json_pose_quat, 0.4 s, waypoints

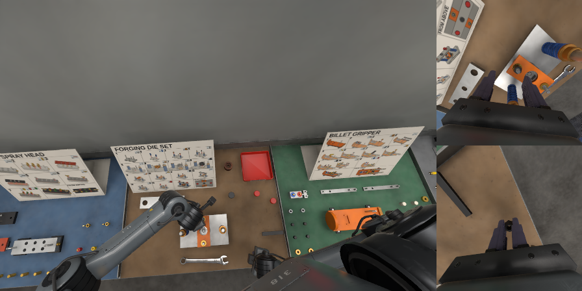R 3 -98 50, 0 0 -100, -75 66 0, 16. L 263 45 122, 0 0 -100, -100 0 0, 58. Base. Head -29 69. Camera 209 -27 995, 32 -18 -93, -48 -88 0
{"right": {"position": [0.003, -0.098, 0.050], "rotation": [0.001, -0.410, 0.912, 0.000], "gripper": 0.016}, "left": {"position": [0.263, 0.045, 0.122], "rotation": [0.002, 0.709, -0.706, 0.002], "gripper": 0.058}, "base": [0.000, 0.000, 0.000], "head": [-0.500, 1.198]}

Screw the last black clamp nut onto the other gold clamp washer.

{"right": {"position": [0.050, -0.046, 0.078], "rotation": [-0.001, -0.639, 0.769, -0.002], "gripper": 0.000}, "left": {"position": [0.283, 0.062, 0.122], "rotation": [0.001, 0.889, -0.457, 0.002], "gripper": 0.068}}
